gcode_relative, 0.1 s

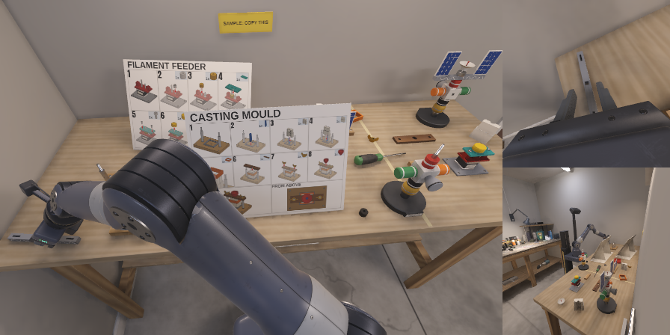R 365 633 946, 10 70 -70, 99 -14 0, 40. Base. Head -5 47. Camera 20 148 1510, 68 -6 -73, -9 -100 0

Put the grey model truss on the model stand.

G91 G1 X0.7 Y6.2 Z-8.9
